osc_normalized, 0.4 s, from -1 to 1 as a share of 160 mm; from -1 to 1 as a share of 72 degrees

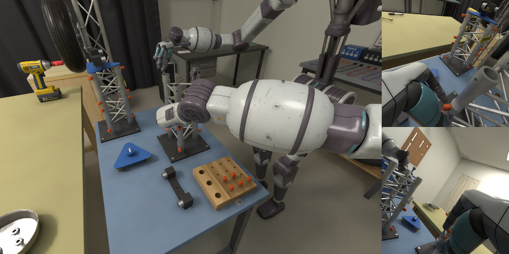R 599 -443 973, 41 40 -82, 58 58 57, 12, tips 21 36 154, 23 81 155, 9 55 93. L 646 -5 908, -43 -58 -69, -90 36 26, 9, tips 21 -38 153, 23 -80 155, 9 -56 81. Base. Camera 797 528 1283, -29 -75 -60, -93 36 -1

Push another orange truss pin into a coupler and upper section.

[0.000, 0.000, 0.000, 0.000, 0.000, 0.000, 0.81, 0.000, 0.000, 0.000, 0.000, 0.000, 0.000, 0.000, 0.000, 0.000, 0.068, 0.134, -0.003, 0.006, -0.008, -0.007, 0.80, 0.006, 0.001, 0.000, 0.000, 0.000, 0.000, 0.000, -0.008, 0.017, 0.000, 0.000, 0.000]
